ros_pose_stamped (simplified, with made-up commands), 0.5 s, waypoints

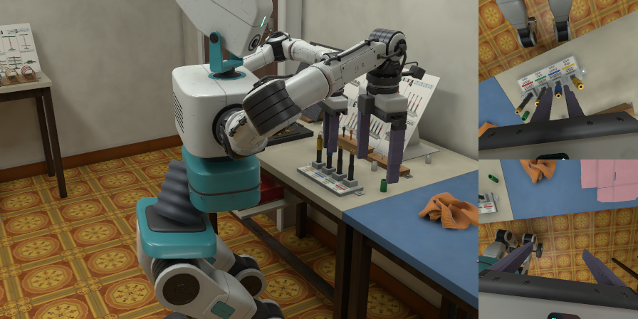R 306 -405 243, 0 0 -100, 0 -100 0, 128. L 399 59 101, 0 0 -100, 1 100 0, 30. Base. Camera -241 -1393 718, 22 90 -39, 97 -24 -2
right_pose: {position: {x: 0.3058, y: -0.4047, z: 0.2425}, orientation: {x: -1.000, y: 0.000, z: 0.000, w: 0.000}}
right_gripper: {position: 0.1280}
left_pose: {position: {x: 0.3994, y: 0.0591, z: 0.1012}, orientation: {x: 0.003, y: 1.000, z: 0.001, w: 0.002}}
left_gripper: {position: 0.0297}
base: {forward: 0.0000, left: 0.0000, turn_left: 0.000}

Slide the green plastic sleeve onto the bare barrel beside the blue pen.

right_pose: {position: {x: 0.3068, y: -0.4041, z: 0.2424}, orientation: {x: -1.000, y: -0.001, z: 0.000, w: 0.000}}
left_pose: {position: {x: 0.4103, y: 0.0453, z: 0.1387}, orientation: {x: -0.051, y: 0.999, z: -0.002, w: -0.011}}
left_gripper: {position: 0.0327}
base: {forward: -0.0005, left: 0.0001, turn_left: 0.000}
